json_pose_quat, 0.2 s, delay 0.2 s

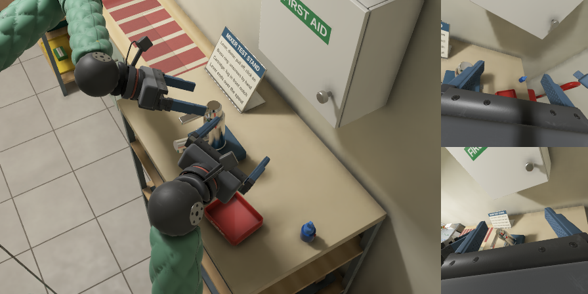R 750 -19 363, 67 70 -26, 63 -71 -31, 110. L 695 154 323, 90 -12 -41, 4 -94 34, 110. Base. Camera 605 -571 1090, 12 60 -79, 98 -21 -1
{"right": {"position": [0.750, -0.019, 0.363], "rotation": [0.327, -0.770, -0.190, -0.513], "gripper": 0.110}, "left": {"position": [0.695, 0.154, 0.323], "rotation": [0.137, 0.833, 0.108, 0.524], "gripper": 0.110}, "base": [0.000, 0.000, 0.000]}

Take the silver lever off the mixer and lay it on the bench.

{"left": {"position": [0.679, 0.182, 0.303], "rotation": [0.044, 0.871, 0.118, 0.474]}}
